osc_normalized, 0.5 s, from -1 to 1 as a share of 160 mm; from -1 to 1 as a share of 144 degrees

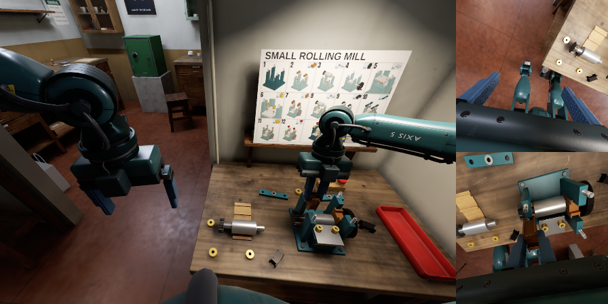R 378 -277 169, -20 4 -98, -20 -98 0, 21. L 330 130 270, -1 0 -100, 0 -100 0, 110. Base. Camera 115 -11 549, 78 -9 -61, -12 -99 0

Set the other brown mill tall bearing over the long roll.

[0.001, 0.004, -0.060, 0.000, 0.000, 0.000, 1.00, 0.000, 0.000, 0.000, 0.000, 0.000, 0.000, -1.00, 0.000, 0.000, 0.000]
